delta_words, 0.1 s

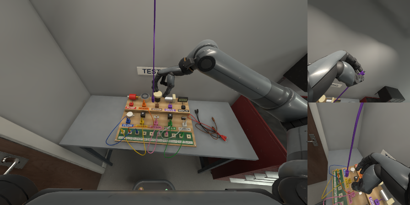R 30 316 343, -29 90 -34, -72 3 69, 37, tips 17 20 124, 26 73 125, 6 73 124, -13 40 67. L 13 -187 351, 93 35 10, 11 0 -99, 7, tips 16 -34 124, 25 -58 124, 6 -57 125, -14 -43 56. Base. Head 0 49. Camera 642, 0 75 66, 100 0 0

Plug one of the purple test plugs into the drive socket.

R left 8 down 3 away 2 tipaway 2 tipright 1t500500500i500500500m500500500r500500500 L right 0 close 7t501486496i499506498m500509496r500500500 B500500500
